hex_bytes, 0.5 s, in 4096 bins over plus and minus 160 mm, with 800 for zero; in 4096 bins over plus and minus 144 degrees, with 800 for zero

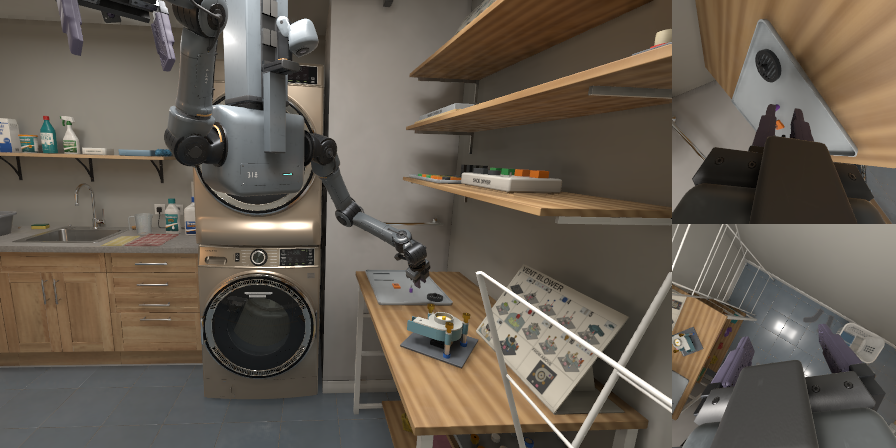R -280 -130 488, 30 90 -31, -72 0 -69, 94. L 371 512 1392, 28 77 58, -71 57 -42, 24. Base. Camera 1515, 1 19 98, 100 -3 0

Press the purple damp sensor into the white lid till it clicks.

8008008008008008000005286CEAEA86778AA49BDD800800800
